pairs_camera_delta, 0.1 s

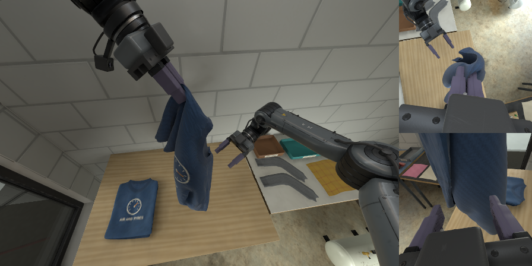R 104 103 579, -76 65 -4, -55 -62 56, 75. L -38 -82 291, 57 65 51, -24 72 -65, 6. Base. Head -8 48. Camera 1038, 0 -67 -74

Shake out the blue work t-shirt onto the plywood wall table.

R: position x=-23 y=+12 z=-6 rotation rx=-0.7 ry=-3.2 rz=-1.8 grip=-6 | L: position x=+0 y=+0 z=+0 rotation rx=+0.0 ry=+0.1 rz=+0.0 grip=+1 | base forward=+0 left=+0 turn_left=+0.0 | head pan=-0.1 tilt=+0.1
